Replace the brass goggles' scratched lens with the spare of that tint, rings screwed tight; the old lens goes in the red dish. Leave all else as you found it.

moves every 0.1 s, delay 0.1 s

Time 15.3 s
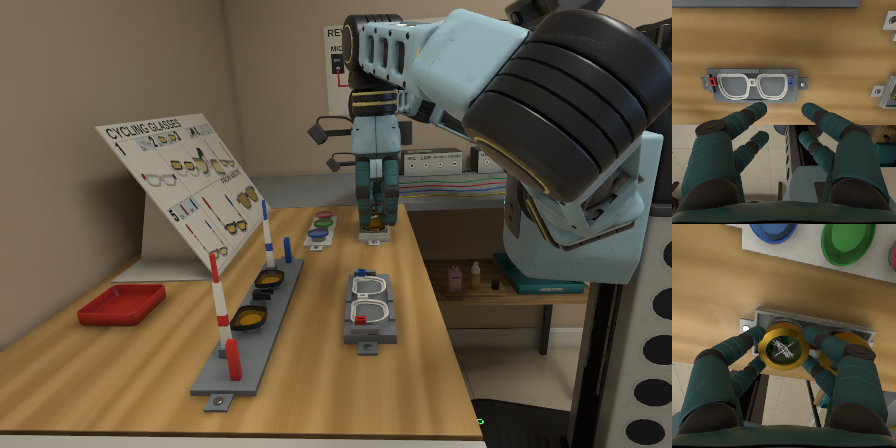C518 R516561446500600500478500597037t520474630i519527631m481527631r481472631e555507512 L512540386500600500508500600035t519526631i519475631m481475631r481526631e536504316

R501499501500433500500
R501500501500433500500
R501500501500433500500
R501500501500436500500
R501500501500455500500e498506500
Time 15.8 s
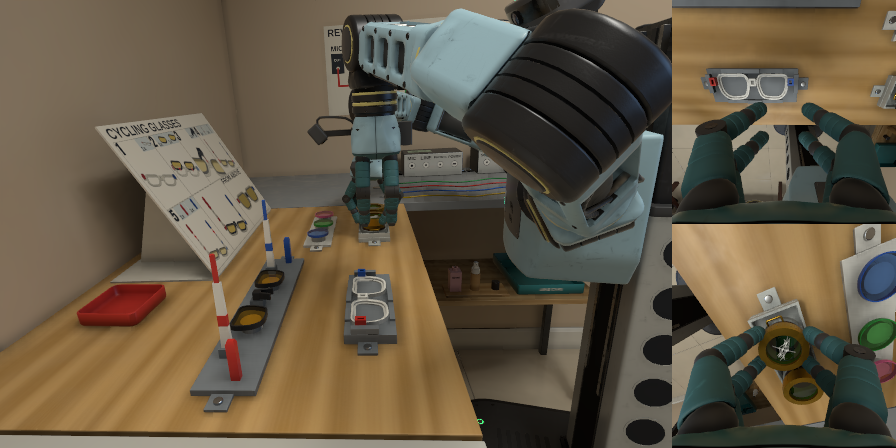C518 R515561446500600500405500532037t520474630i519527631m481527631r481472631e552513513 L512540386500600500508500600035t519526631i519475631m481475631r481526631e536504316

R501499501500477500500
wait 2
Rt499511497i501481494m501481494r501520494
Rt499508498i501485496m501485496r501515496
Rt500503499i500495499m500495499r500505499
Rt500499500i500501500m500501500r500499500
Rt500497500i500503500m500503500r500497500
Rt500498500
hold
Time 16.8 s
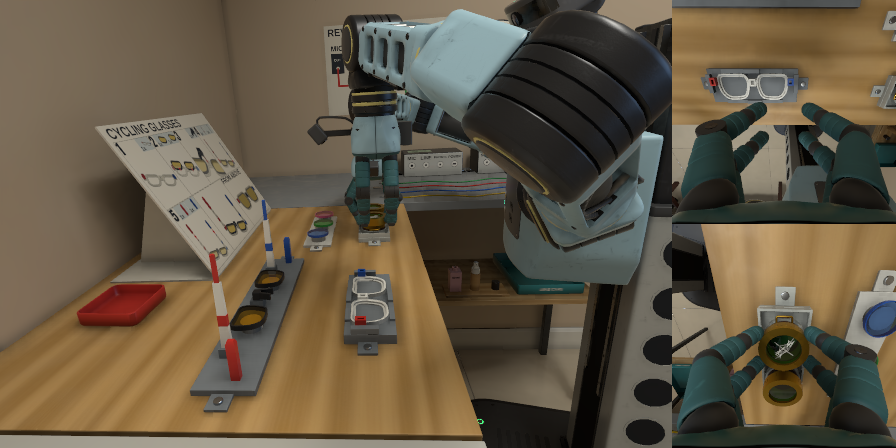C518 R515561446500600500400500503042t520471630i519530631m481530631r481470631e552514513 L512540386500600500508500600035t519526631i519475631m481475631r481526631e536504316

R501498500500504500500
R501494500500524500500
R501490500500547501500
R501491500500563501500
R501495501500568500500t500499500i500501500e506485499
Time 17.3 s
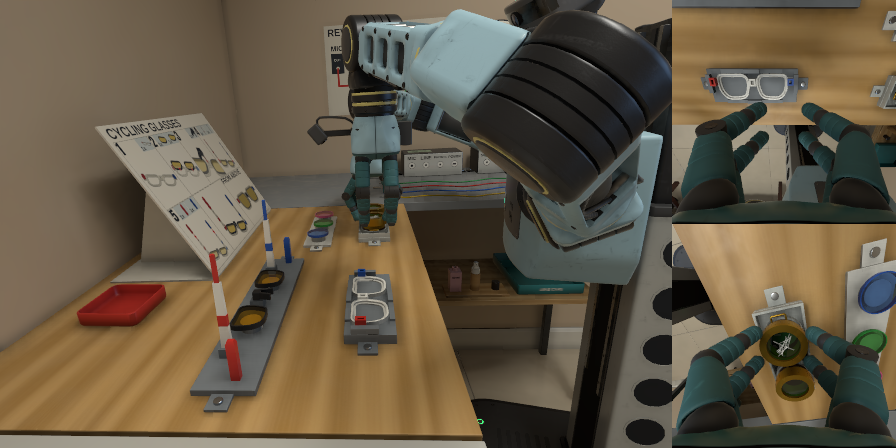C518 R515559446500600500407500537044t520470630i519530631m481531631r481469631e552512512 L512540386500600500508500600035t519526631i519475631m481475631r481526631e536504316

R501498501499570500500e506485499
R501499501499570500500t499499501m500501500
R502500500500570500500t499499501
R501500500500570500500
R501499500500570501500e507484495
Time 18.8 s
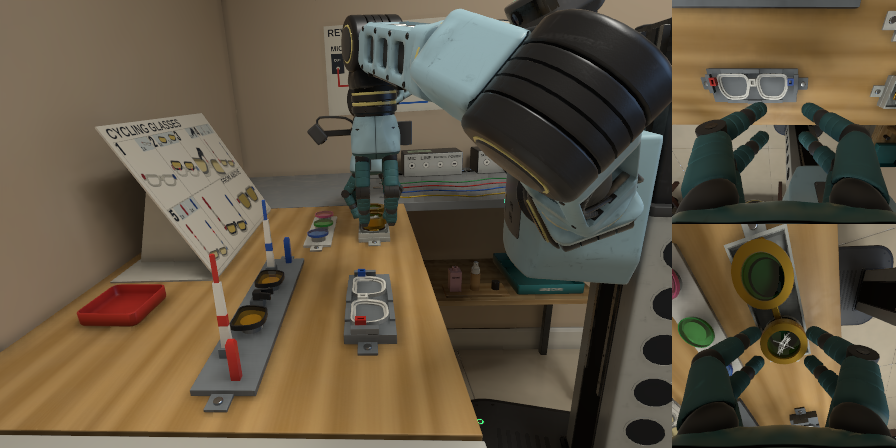C518 R515558446500600500591500459046t519469631i519531631m481531631r481469631e562492506 L512540386500600500508500600035t519526631i519475631m481475631r481526631e536504316

R501499501500570500500
R501499501500569500500
R501500501500566500500
R501505500500550500500e508487485
R501509500500531500500
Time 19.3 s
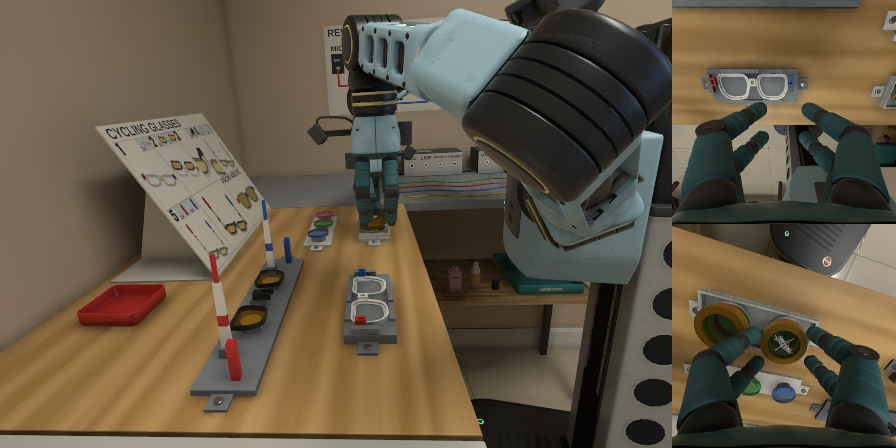C518 R515558446500600500511500401046t519469631i519531631m481531631r481469631e567484500 L512540386500600500508500600035t519526631i519475631m481475631r481526631e536504316

R501508501500514500500
hold
hold
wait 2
R501500500500499500500t500505500i500495500m500495500r500504500
R501500500500494500500
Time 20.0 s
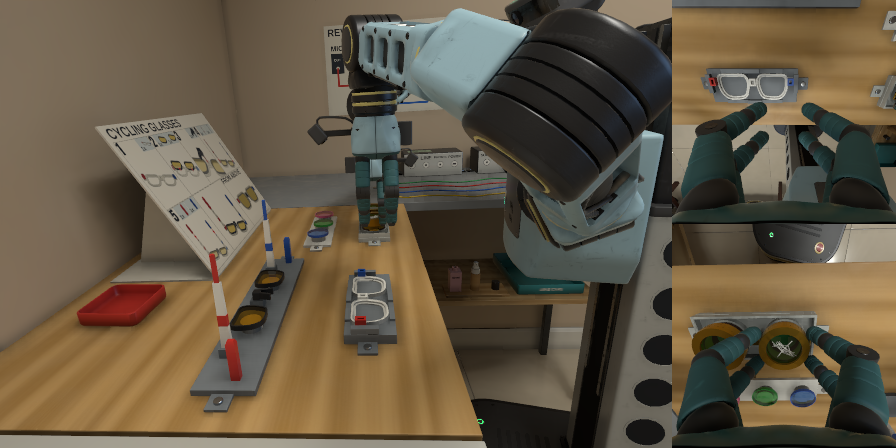C518 R515561446500600500492500400046t519469631i519531631m481531631r481469631e568482497 L512540386500600500508500600035t519526631i519475631m481475631r481526631e536504316

R501500500500474500500t500505500r500504500
R501500500500452501500t500503500
R501500501500437501500t500507498i500489498m500489498r500511498
R501500501500431500500t500512496i500481495m500482495r500518495
R501499501500430500500t500513496i500479494m500480494r500520495
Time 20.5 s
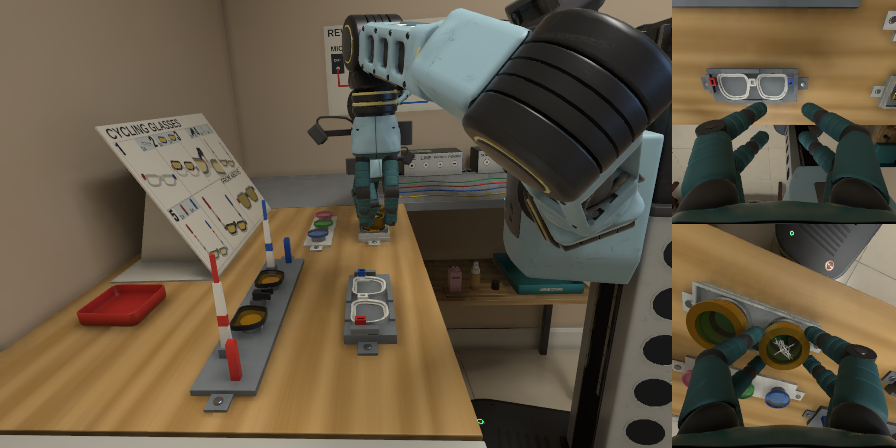C518 R515561446500600500538500407040t519472631i519529631m481529631r481472631e565486501 L512540386500600500508500600035t519526631i519475631m481475631r481526631e536504316

R501499501500429500500
R501499501500429500500r500518495e490518511
R501500500500429500500
R501500500500429500500
R501499501500429500500
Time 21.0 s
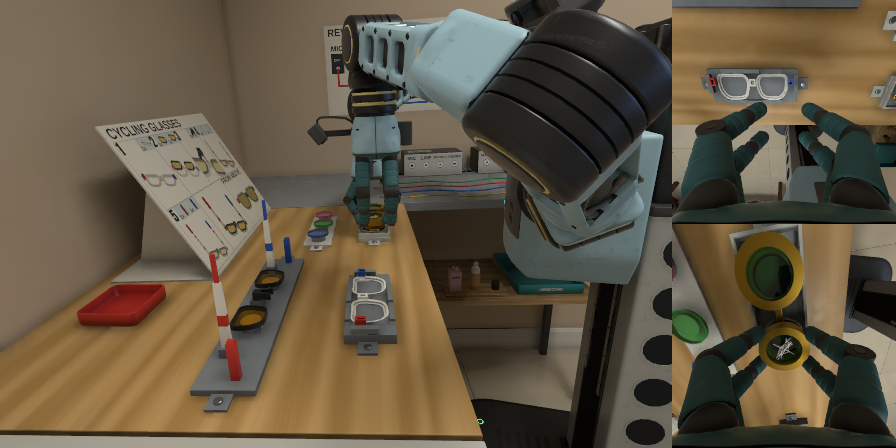C518 R515561446500600500599500489038t519473630i519528631m481528631r481473631e560494507 L512540386500600500508500600035t519526631i519475631m481475631r481526631e536504316

R501499501500429500500e492516507
R501499501500430501500
R501500501500430501500
R501500501500429500500
R501500501500429500500e493515504
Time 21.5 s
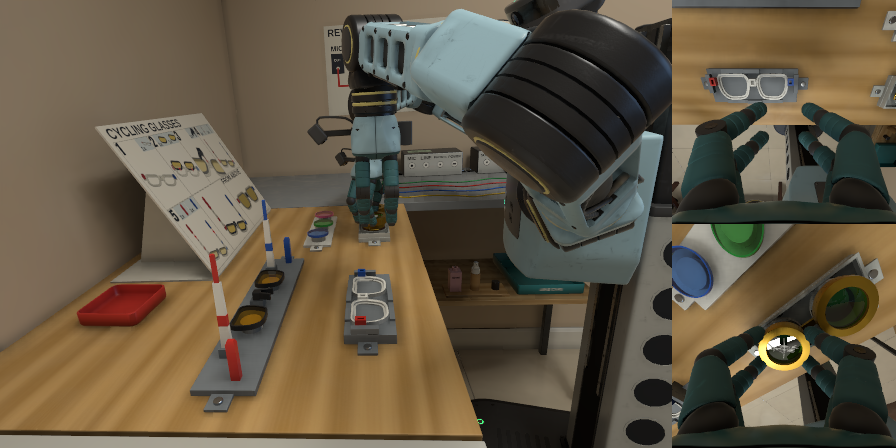C518 R515560446500600500557500582038t519473630i519528631m481527631r481473631e557502511 L512540386500600500508500600035t519526631i519475631m481475631r481526631e536504316

R501499501500429500500
R501499501500429500500
R501499501500429500500
R501500501500429500500e495513502
R501500500500429500500
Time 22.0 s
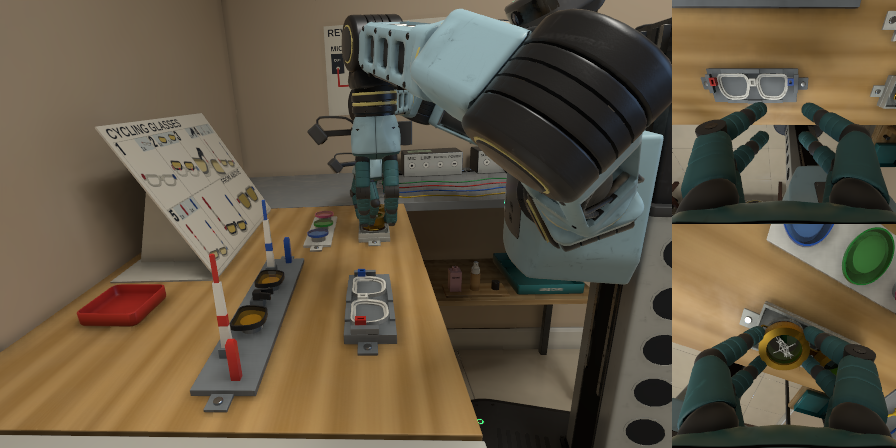C518 R515560446500600500454500589038t519473630i519528631m481527631r481473631e554509512 L512540386500600500508500600035t519526631i519475631m481475631r481526631e536504316

R501500501500429500500
R501499501500433500500
R501499501500453500500
R501500500500476500500
hold
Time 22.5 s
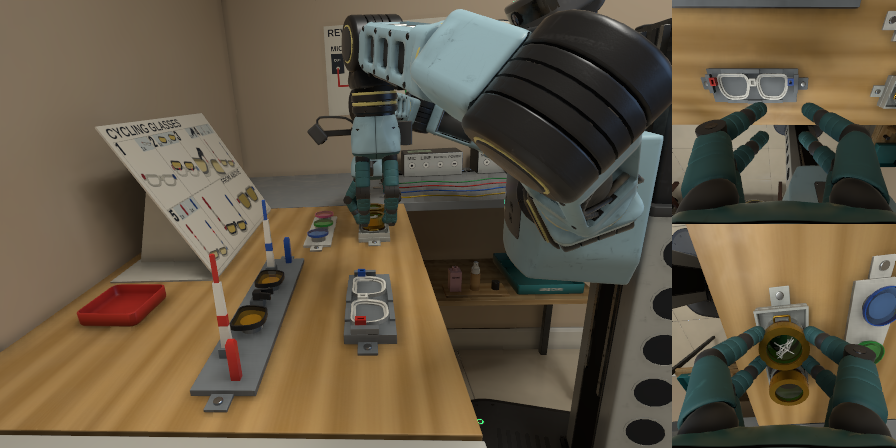C518 R515560446500600500400500510038t519473630i519528631m481527631r481473631e552514513 L512540386500600500508500600035t519526631i519475631m481475631r481526631e536504316

Rt499509498i501483495m501484496r501515496
Rt499507499i501486496m501487497r501512497
Ri501486496m501487497r501512497
Rt500506499i501489498m501490498r501509498
Rt500502499i500496499m500497499r500503499
R501499501t500499500i500501500m500501500r500499500
Rt500498500i500503500m500503500r500498500
Rt500498500r500498500
hold
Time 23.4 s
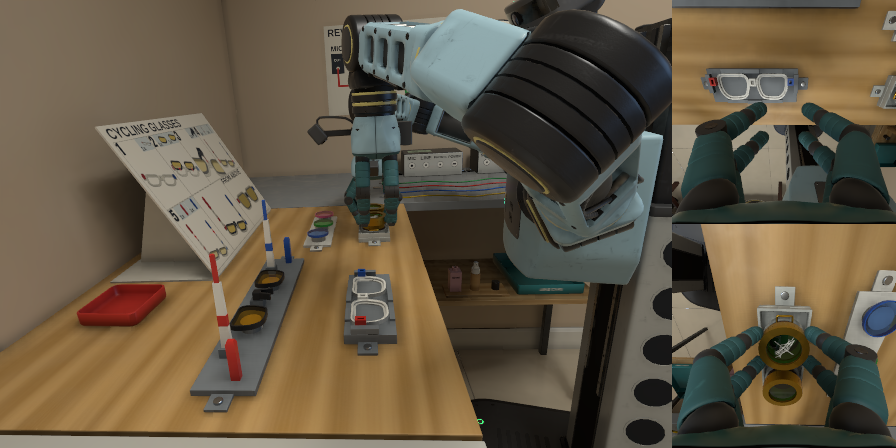C518 R515560446500600500400500503043t519470631i519530631m481530631r481470631e552514513 L512540386500600500508500600035t519526631i519475631m481475631r481526631e536504316

R501498500500504500500
R501494500500524500500e503491499
R502491500500547500500e505485498
R502491501500563500500e507483499
R501495501500568501500
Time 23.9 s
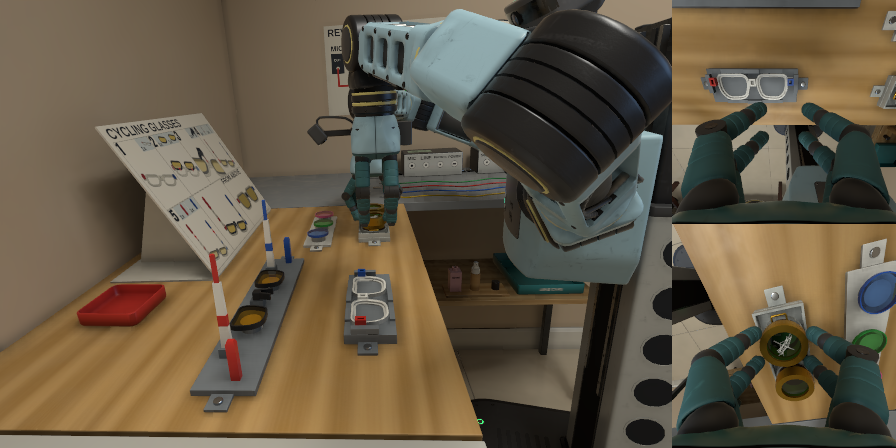C518 R515558446500600500407500537045t519470631i519531631m481531631r481470631e552512512 L512540386500600500508500600035t519526631i519475631m481475631r481526631e536504316

R501498501500570501500t500499500r500499500
R501499500500570500500i500501500
R501499500499570500500e506486497
R501499500499570500500
R501499500500570501500
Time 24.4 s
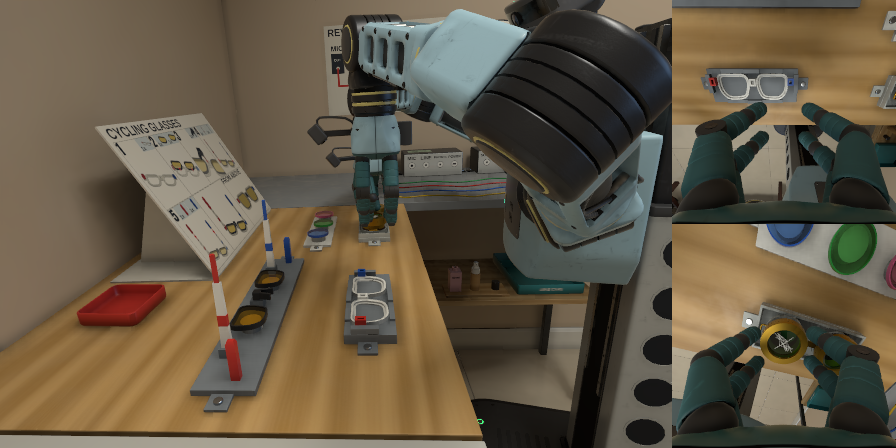C518 R515558446501600500487500599046t519469631i519531631m481531631r481469631e555506511 L512540386500600500508500600035t519526631i519475631m481475631r481526631e536504316

R501499500500570500500
R501500501500570500500e508483494
R501500501500570500500
R502499501500570500500
R502499500500570500500
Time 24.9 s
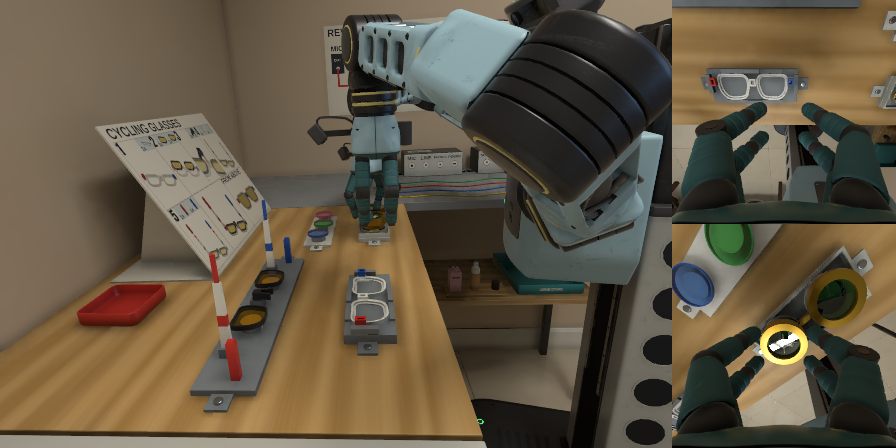C518 R515558446500600500580500560046t519469631i519531631m481531631r481469631e558499510 L512540386500600500508500600035t519526631i519475631m481475631r481526631e536504316

R501499500500570500500
R501499500500570500500e510482489
R501499500500570500500
R501499501500570500500
R501499501500570500500
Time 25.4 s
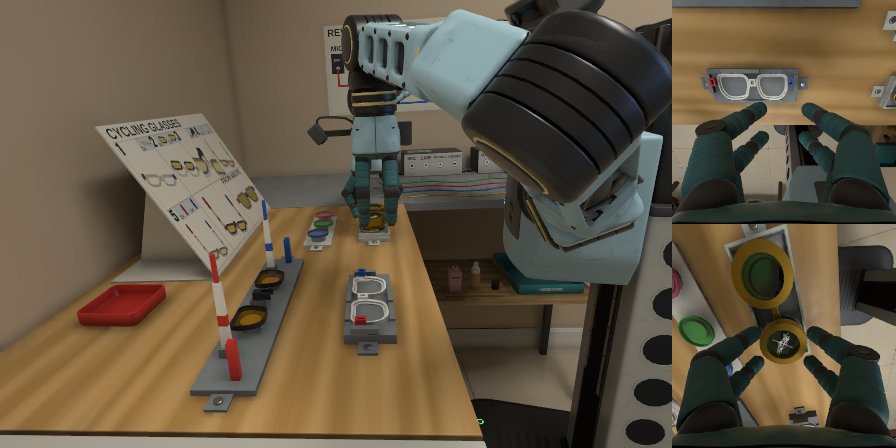C518 R516558446500600500591500459046t519469631i519531631m481531631r481469631e562491506 L512540386500600500508500600035t519526631i519475631m481475631r481526631e536504316

R501500501500570500500e511481484
R501500500500570500500
R501500500500566500500
R501504501500550500500
R501509501500531500500
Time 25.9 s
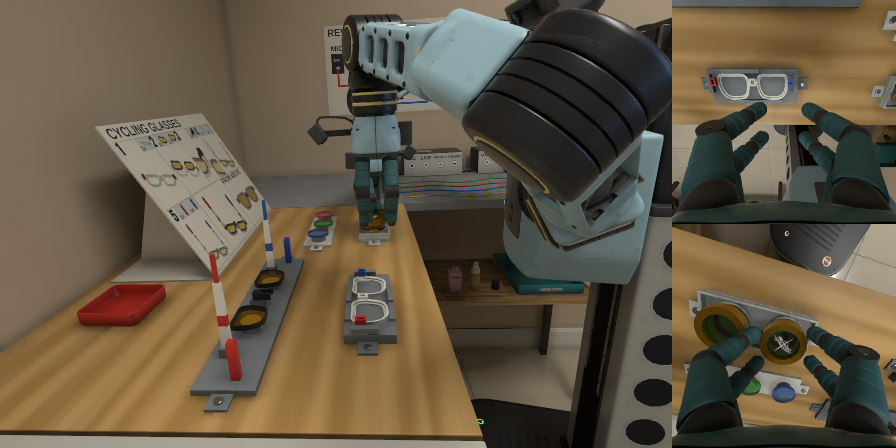C518 R516558446500600500511500401046t519469631i519531631m481531631r481469631e567483499 L512540386500600500508500600035t519526631i519475631m481475631r481526631e536504316

R501508501
hold
hold
hold
Rt500505500i500495500m500496500r500504500
R501500500500495500500
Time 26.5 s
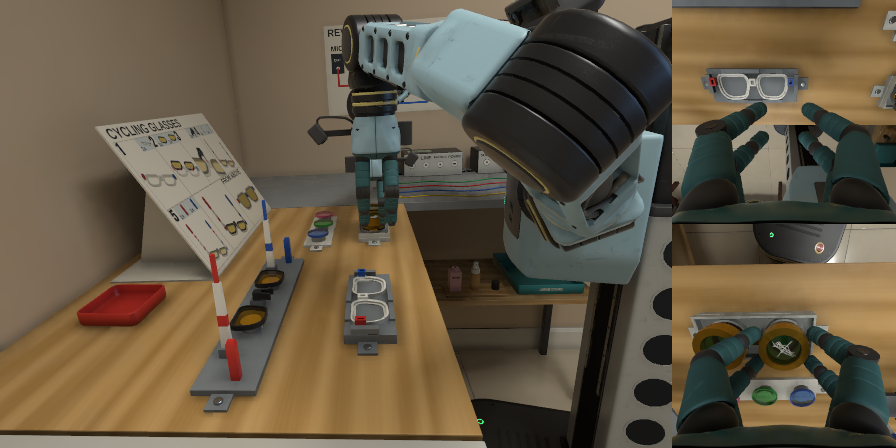C518 R515560446500600500492500400046t519469631i519531631m481531631r481469631e568482497 L512540386500600500508500600035t519526631i519475631m481475631r481526631e536504316

R501500501500474500500i500495500m500496500r500504500
R501500501500452500500t499500500i500499500m500499500r500501500
R501500501500437500500t499505499i500491498m500491498r500509498
R501500501500431500500t500510497i500484496m500484496r500516496
R501500501500429500500t500513496i500480494m500479494r500520494e489518515
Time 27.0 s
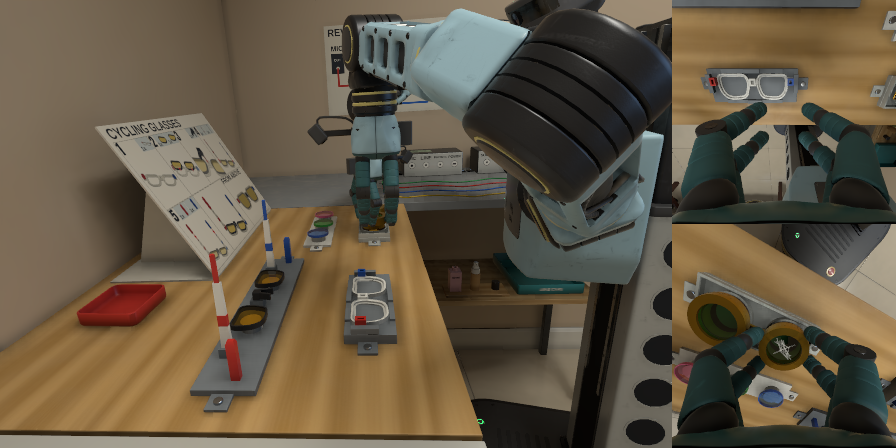C518 R516560446500600500547500412039t518472631i519528631m481529631r481471631e565486501 L512540386500600500508500600035t519526631i519475631m481475631r481526631e536504316

R501500500499429500500r500519495
R501499500500429500500
R501499501500429500500
R501499501500429501500e491517510
R501499501500429501500
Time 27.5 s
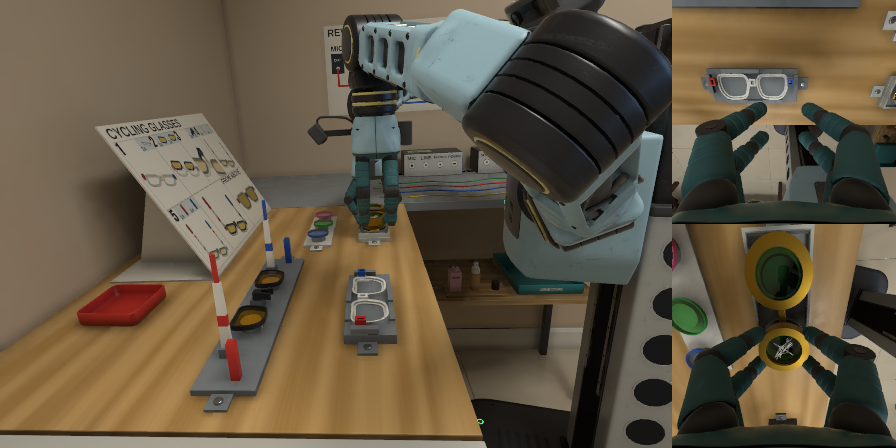C518 R515560446500600500600500500037t519474630i519527631m481528631r481472630e561494507 L512540386500600500508500600035t519526631i519475631m481475631r481526631e536504316

R501499500500429500500
R501499500500429500500
R501500500500430500500e493516506
R501500501500430500500
R501499501500429500500
